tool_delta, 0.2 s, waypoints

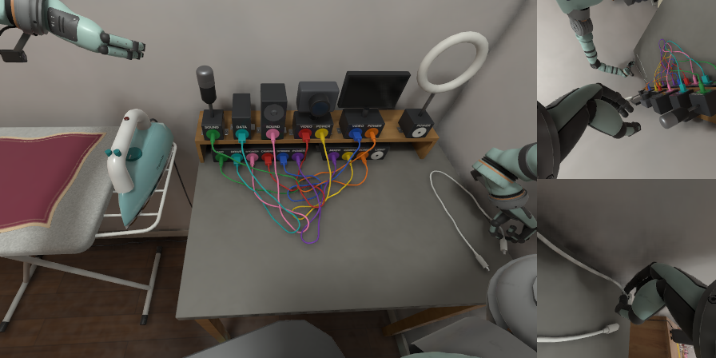R 583 562 262, -9 93 -36, 92 -7 -39, 0, tips 15 30 90, 16 44 92, 5 37 54. L -237 225 464, 45 53 72, -85 0 53, 20, tips 13 -23 105, 18 -55 105, 4 -56 105. Base. Head -19 46. Camera 605, 3 79 61, 100 -3 0

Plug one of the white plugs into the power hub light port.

R500500500500500500501t501506498i501494497m500501499 L500500500500500500501t500500500i500500500 B500500500
